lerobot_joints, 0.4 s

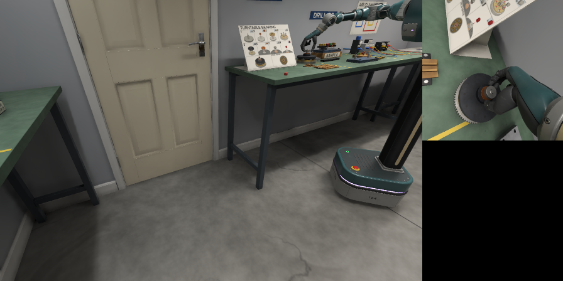R joints 100 81 -106 107 72 -51 29, 529 -367 941, -1 -1 -100, 100 5 -1, 38, tips 15 20 124, 24 73 125, 6 73 125, -10 40 62, -22 40 57. Torso joints 667. Base. Camera 700 1440 1100, 29 -82 -50, -95 -32 -2
{"j1.pos": 100.2, "j2.pos": 81.3, "j3.pos": -106.2, "j4.pos": 106.7, "j5.pos": 72.3, "j6.pos": -51.0, "j7.pos": 28.9, "grip.pos": 39, "thumb_x.pos": 14.5, "thumb_y.pos": 20.4, "thumb_z.pos": 124.5, "index_x.pos": 24.3, "index_y.pos": 72.9, "index_z.pos": 125.4, "middle_x.pos": 5.9, "middle_y.pos": 72.9, "middle_z.pos": 125.0, "ring_x.pos": -9.7, "ring_y.pos": 40.3, "ring_z.pos": 62.0, "little_x.pos": -21.8, "little_y.pos": 39.6, "little_z.pos": 56.6, "t1.pos": 667.5, "forward.pos": 0.0, "left.pos": 0.0, "turn_left.pos": 0.0}

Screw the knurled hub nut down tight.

{"j1.pos": 98.8, "j2.pos": 78.9, "j3.pos": -105.3, "j4.pos": 92.9, "j5.pos": 110.3, "j6.pos": -51.1, "j7.pos": -33.4, "grip.pos": 37, "thumb_x.pos": 14.6, "thumb_y.pos": 22.3, "thumb_z.pos": 124.5, "index_x.pos": 23.8, "index_y.pos": 71.0, "index_z.pos": 125.4, "middle_x.pos": 5.9, "middle_y.pos": 72.1, "middle_z.pos": 124.9, "ring_x.pos": -9.7, "ring_y.pos": 40.2, "ring_z.pos": 64.6, "little_x.pos": -21.5, "little_y.pos": 39.5, "little_z.pos": 58.3, "t1.pos": 668.6, "forward.pos": 0.1, "left.pos": 0.2, "turn_left.pos": 0.0}
